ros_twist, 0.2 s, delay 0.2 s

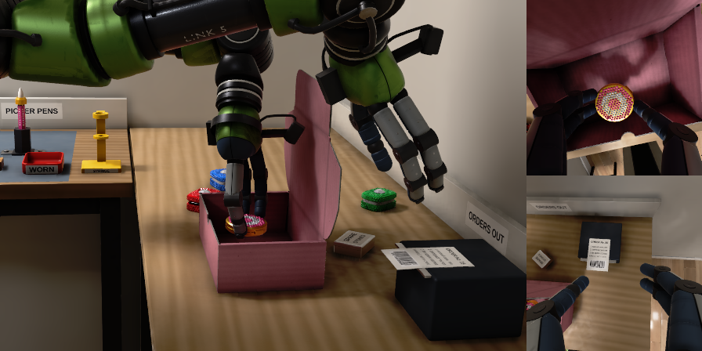R 570 -246 195, 44 7 -89, 14 -99 -1, 71, tips 0 -45 146, 12 44 147, -12 44 147. L 454 9 61, 11 0 -99, -38 -92 -4, 49, tips 0 34 145, 12 -32 146, -12 -31 147. Base. Camera 275 -1004 410, 19 94 -27, 98 -18 4

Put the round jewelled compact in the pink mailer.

right_twist: {linear: {x: 0.000, y: 0.000, z: 0.000}, angular: {x: 0.00, y: 0.00, z: 0.00}}
right_gripper: {position: 0.072}
right_thumb: {thumb_x: 0.000, thumb_y: 0.000, thumb_z: 0.000}
right_index: {index_x: 0.000, index_y: 0.000, index_z: 0.000}
right_middle: {middle_x: 0.000, middle_y: 0.000, middle_z: 0.000}
left_twist: {linear: {x: 0.001, y: 0.002, z: -0.040}, angular: {x: 0.00, y: 0.00, z: 0.00}}
left_gripper: {position: 0.034}
left_thumb: {thumb_x: 0.000, thumb_y: 0.000, thumb_z: 0.000}
left_index: {index_x: 0.000, index_y: 0.000, index_z: 0.000}
left_middle: {middle_x: 0.000, middle_y: 0.000, middle_z: 0.000}
cmd_vel: {linear: {x: 0.000, y: 0.000}, angular: {z: 0.00}}
